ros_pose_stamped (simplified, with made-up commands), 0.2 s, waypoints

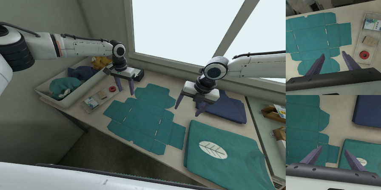R 449 -191 143, 0 3 -100, -30 -95 -3, 97. L 550 162 142, -2 -3 -100, 29 95 -4, 75. Base. Head 7 49. Camera 148 9 578, 66 8 -75, 12 -99 0
right_pose: {position: {x: 0.4487, y: -0.1908, z: 0.1430}, orientation: {x: -0.988, y: 0.151, z: 0.000, w: 0.016}}
right_gripper: {position: 0.0965}
left_pose: {position: {x: 0.5497, y: 0.1622, z: 0.1417}, orientation: {x: -0.149, y: -0.989, z: 0.018, w: 0.006}}
left_gripper: {position: 0.0750}
base: {forward: 0.0000, left: 0.0000, turn_left: 0.000}
head: {pan: 0.116, tilt: 0.850}

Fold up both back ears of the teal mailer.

right_pose: {position: {x: 0.4640, y: -0.1691, z: 0.0965}, orientation: {x: -0.988, y: 0.151, z: -0.006, w: 0.029}}
right_gripper: {position: 0.0663}
left_pose: {position: {x: 0.5650, y: 0.1680, z: 0.0944}, orientation: {x: -0.149, y: -0.988, z: 0.027, w: 0.003}}
left_gripper: {position: 0.0449}
base: {forward: -0.0001, left: 0.0000, turn_left: 0.000}
head: {pan: 0.117, tilt: 0.847}
